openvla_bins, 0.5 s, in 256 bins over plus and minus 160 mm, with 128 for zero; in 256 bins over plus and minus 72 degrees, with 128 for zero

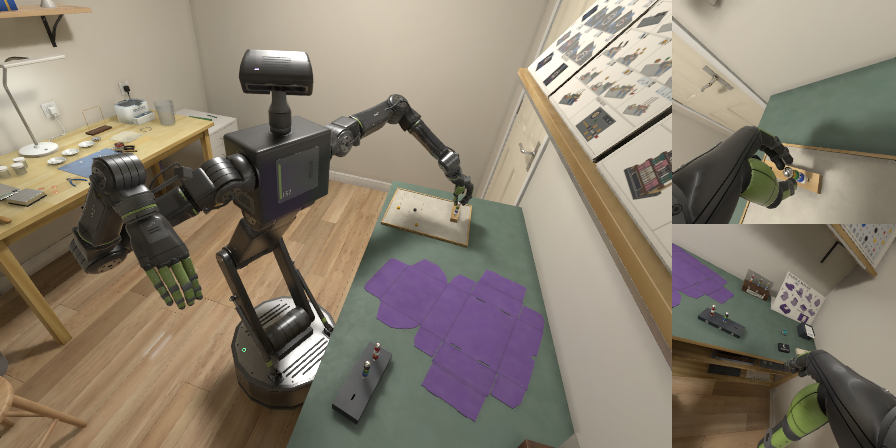R -306 108 645, -6 80 60, 72 45 -53, 96, tips 15 -12 123, 21 106 124, 4 106 125, -13 107 122, -28 104 102. L 528 -93 1402, -5 79 61, -94 16 -30, 18, tips 15 -30 124, 24 -64 126, 6 -63 125, -10 -40 66, -21 -40 59. Base. Camera 835, 6 -80 -60

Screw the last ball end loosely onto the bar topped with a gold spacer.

128 128 128 128 128 128 255 128 128 128 128 128 128 128 128 128 128 128 128 128 128 128 129 126 130 133 52 70 49 128 128 128 128 128 128 128 128 128 128 128 128 128 128 128 128 128 128
